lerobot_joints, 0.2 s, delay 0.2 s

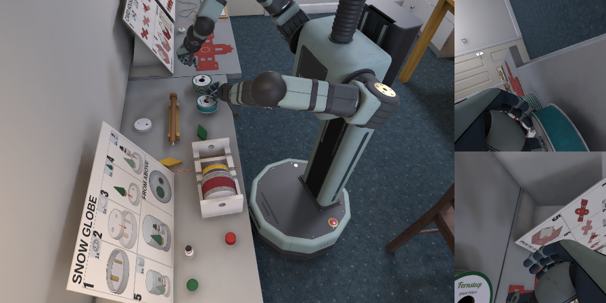R joints 146 25 14 118 65 -6 19, 414 -397 103, -32 -16 -93, 60 -80 -7, 39, tips 12 13 105, 18 65 106, 3 65 105, -10 65 102. L joints 109 -11 51 101 -8 17 -134, 385 -244 42, 64 -48 -60, 64 77 6, 24, tips 12 -21 104, 18 -58 106, 3 -56 105, -10 -51 102. Torso joints 651. Base. Camera 653 647 839, -23 -59 -77, -93 36 0
{"right_j1.pos": 145.5, "right_j2.pos": 24.5, "right_j3.pos": 14.0, "right_j4.pos": 117.9, "right_j5.pos": 65.2, "right_j6.pos": -5.6, "right_j7.pos": 19.0, "right_grip.pos": 49, "right_thumb_x.pos": 12.4, "right_thumb_y.pos": 13.3, "right_thumb_z.pos": 104.7, "right_index_x.pos": 17.9, "right_index_y.pos": 65.1, "right_index_z.pos": 105.7, "right_middle_x.pos": 3.4, "right_middle_y.pos": 65.3, "right_middle_z.pos": 105.3, "right_ring_x.pos": -10.5, "right_ring_y.pos": 65.4, "right_ring_z.pos": 102.5, "left_j1.pos": 108.6, "left_j2.pos": -10.6, "left_j3.pos": 50.7, "left_j4.pos": 100.9, "left_j5.pos": -7.6, "left_j6.pos": 17.3, "left_j7.pos": -134.5, "left_grip.pos": 29, "left_thumb_x.pos": 12.1, "left_thumb_y.pos": -20.8, "left_thumb_z.pos": 104.1, "left_index_x.pos": 18.4, "left_index_y.pos": -58.1, "left_index_z.pos": 105.7, "left_middle_x.pos": 3.3, "left_middle_y.pos": -56.0, "left_middle_z.pos": 104.6, "left_ring_x.pos": -10.4, "left_ring_y.pos": -51.1, "left_ring_z.pos": 102.2, "t1.pos": 650.5, "forward.pos": 0.0, "left.pos": 0.0, "turn_left.pos": 0.0}

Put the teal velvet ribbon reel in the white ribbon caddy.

{"right_j1.pos": 139.1, "right_j2.pos": 21.5, "right_j3.pos": 17.4, "right_j4.pos": 119.7, "right_j5.pos": 64.2, "right_j6.pos": -3.6, "right_j7.pos": 27.3, "right_grip.pos": 49, "right_thumb_x.pos": 12.5, "right_thumb_y.pos": 13.1, "right_thumb_z.pos": 104.7, "right_index_x.pos": 17.9, "right_index_y.pos": 65.3, "right_index_z.pos": 105.7, "right_middle_x.pos": 3.5, "right_middle_y.pos": 64.6, "right_middle_z.pos": 105.4, "right_ring_x.pos": -10.5, "right_ring_y.pos": 65.5, "right_ring_z.pos": 102.5, "left_j1.pos": 113.5, "left_j2.pos": 4.3, "left_j3.pos": 50.9, "left_j4.pos": 112.0, "left_j5.pos": -8.1, "left_j6.pos": 17.1, "left_j7.pos": -127.8, "left_grip.pos": 11, "left_thumb_x.pos": 13.2, "left_thumb_y.pos": -26.8, "left_thumb_z.pos": 103.1, "left_index_x.pos": 17.8, "left_index_y.pos": -51.4, "left_index_z.pos": 104.3, "left_middle_x.pos": 3.4, "left_middle_y.pos": -54.2, "left_middle_z.pos": 104.0, "left_ring_x.pos": -10.4, "left_ring_y.pos": -51.0, "left_ring_z.pos": 102.2, "t1.pos": 653.4, "forward.pos": 0.0, "left.pos": -0.1, "turn_left.pos": 0.0}
